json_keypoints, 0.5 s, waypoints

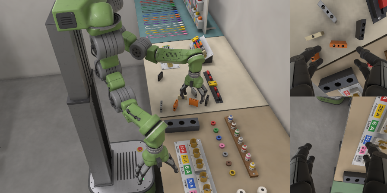R 220 -561 142, 0 0 -100, 98 22 0, 126, tips 18 -74 147, 18 74 147, -18 74 147, -18 -74 147. L 471 -77 76, 0 0 -100, 85 -53 0, 84, tips 19 50 147, 18 -50 147, -18 -49 147, -18 50 147. Base. Camera 190 -1174 1057, 2 76 -65, 99 -8 -7
{"right": {"points": [220.3, -561.8, 261.9, 149.1, -577.3, 141.8, 291.7, -545.7, 142.0], "thumb": [18.4, -73.9, 146.7], "index": [18.4, 73.7, 146.7], "middle": [-18.4, 73.7, 146.7], "ring": [-18.4, -73.7, 146.7]}, "left": {"points": [471.2, -77.6, 196.2, 515.3, -105.0, 76.2, 427.2, -49.8, 76.2], "thumb": [18.7, 49.9, 146.6], "index": [18.4, -50.0, 146.6], "middle": [-18.4, -49.2, 146.9], "ring": [-18.4, 49.9, 146.6]}, "base": [0.0, 0.0, 0.000]}

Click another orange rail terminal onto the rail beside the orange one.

{"right": {"points": [220.1, -560.9, 262.3, 149.0, -576.3, 142.2, 291.6, -544.7, 142.4], "ring": [-18.4, -73.6, 146.7]}, "left": {"points": [469.2, -77.4, 165.4, 502.8, -99.2, 45.5, 436.4, -55.7, 45.2], "thumb": [18.7, 37.8, 146.6], "index": [18.4, -36.2, 146.6], "middle": [-18.4, -36.8, 146.9], "ring": [-18.4, 36.2, 146.6]}}
